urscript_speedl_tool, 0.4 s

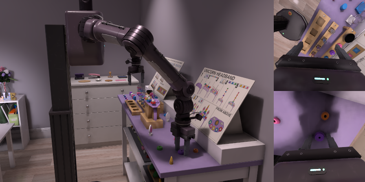R 196 499 959, 0 100 0, 49 0 -87, 49. L -7 330 1673, 0 100 0, 75 0 66, 110. Base. Camera 514, 0 23 97, 100 1 0

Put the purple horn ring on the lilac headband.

speedl(in_tool([0.001, -0.001, 0.000, -0.01, 0.00, 0.00]), a=5) # right
rq_move(255) # right
speedl(in_tool([0.000, 0.000, 0.000, 0.00, 0.00, 0.00]), a=5) # left
rq_move(0) # left
set_base([0.000, 0.000, 0.000])
